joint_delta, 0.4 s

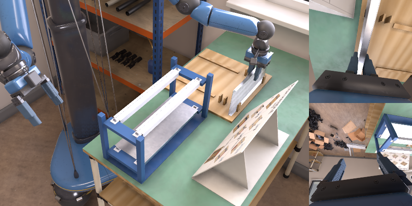R joints 16 26 113 28 -110 -41, 606 -260 365, 51 31 -80, -64 76 -11, 94. L joints 41 44 43 0 -87 73, 530 603 122, 0 0 -100, -91 -41 0, 18. Torso joints 832. Camera 1384 -329 1070, -64 34 -68, 46 89 1

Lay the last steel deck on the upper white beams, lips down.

R501499501501500500500 L501485619500397484482
